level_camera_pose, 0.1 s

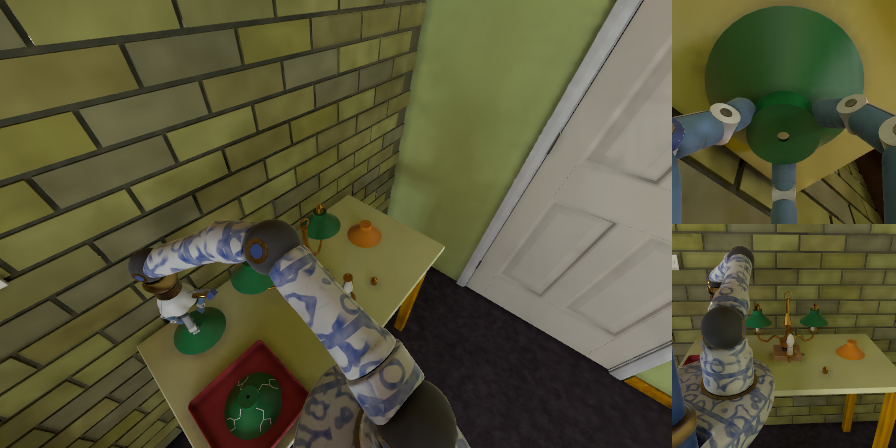R -407 712 347, 0 100 0, -39 0 -92, 42, tips 0 -30 146, 25 15 145, -25 14 145. Base. Camera 812, 0 70 72, 100 0 0
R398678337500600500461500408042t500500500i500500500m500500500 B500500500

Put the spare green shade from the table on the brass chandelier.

R404667334500600499461499408028t500514495i483490493m517490493
